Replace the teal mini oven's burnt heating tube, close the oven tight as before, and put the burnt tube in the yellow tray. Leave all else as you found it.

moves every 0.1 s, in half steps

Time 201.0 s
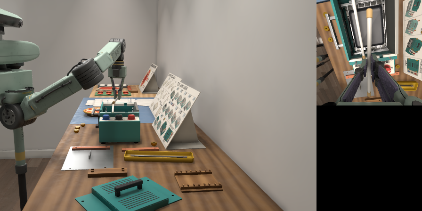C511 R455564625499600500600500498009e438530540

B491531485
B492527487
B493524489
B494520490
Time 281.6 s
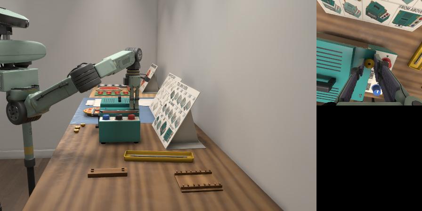C511 R474575621500600500526500403024e435533541

R498502500500620500500e498498498
R498502500500612500500e502506500
R498502500500572500500
hold
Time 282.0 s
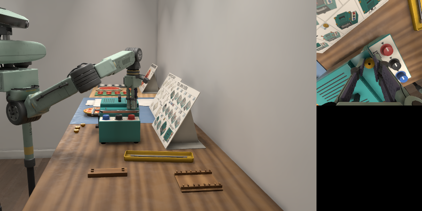C511 R474575620500600500455500411024e435534541

hold
R498500500500500500500
hold
hold
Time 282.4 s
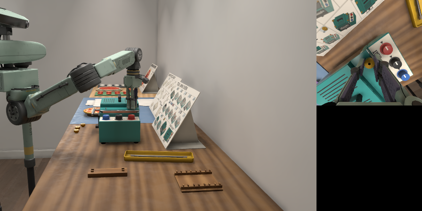C511 R474575620500600500453500412024e435534541

R498502502500512500500
R498502502500526500500
R498502502500532500500
R498502502500532500500e500500498
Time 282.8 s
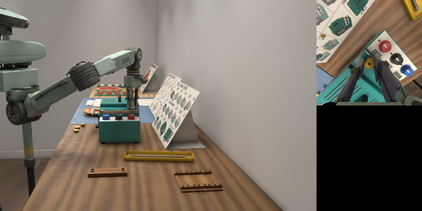C511 R474575620500600500438500422024e434532541

R498502502500532500500e506512499
R498502502500534500500e510518498
R498502502500534500500
R498502502500534500500
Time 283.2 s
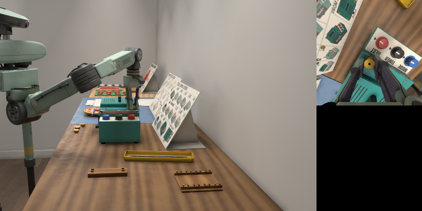C511 R474575620500600500421500439024e436534541

R498502502500534500500
R500502502500534500500
R500502502500534500500e498498498
R500502502502532500500e504508499
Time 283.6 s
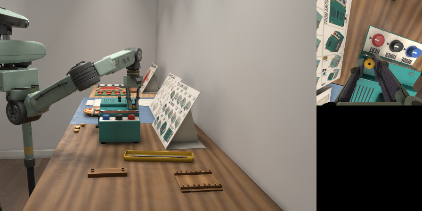C511 R474575620500600500408500460024e435532541

R500502502500526500500e506514499
R500502502500518500500
R500502502500512500500e504510497
R500502502500510500500
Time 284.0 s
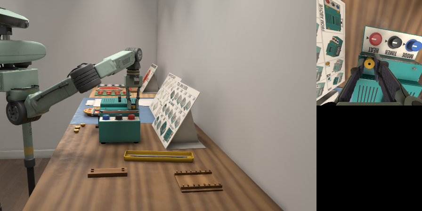C511 R474575620500600500404500471024e436534541

R500502502500512500500
R500502502500512500500
R500502502500512500500
R500502502500512500500
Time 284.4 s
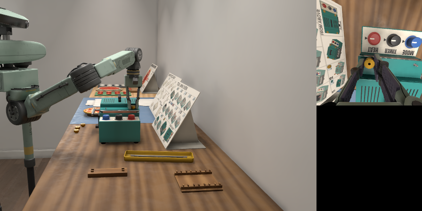C511 R474575620500600500402500479024e435534541

R500502502500512500500
R500502502500512500500
R500502502500512500500
R500502502502512500500
